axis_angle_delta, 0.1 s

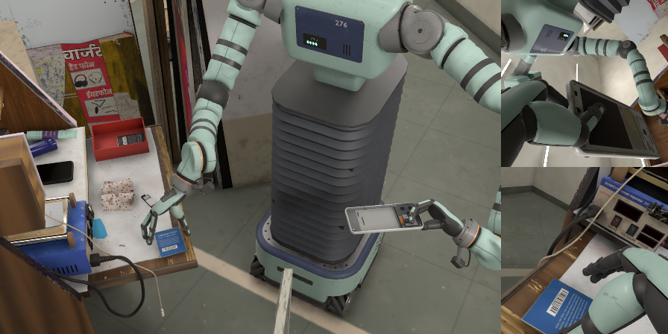R 679 -138 26, 31 26 -91, 75 -66 6, 80, tips 12 -7 104, 18 85 106, 3 86 105. L 446 350 130, 65 -76 8, 72 58 -37, 0, tips 37 -50 93, 17 -32 101, 4 -25 95. Camera 1336 476 1034, -64 -38 -67, -50 87 -1

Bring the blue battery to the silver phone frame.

right position: -0.1 -0.1 -1.3; rotation: -0.36 0.23 0.90 3.9; gripper: 7.0; thumb: 0.0 0.6 0.0; index: 0.0 -0.3 0.0; middle: 0.0 -0.5 0.0
left position: 0.0 0.0 0.0; thumb: -1.4 -2.6 -2.3; index: -0.3 2.4 -2.1; middle: 0.0 0.0 0.0
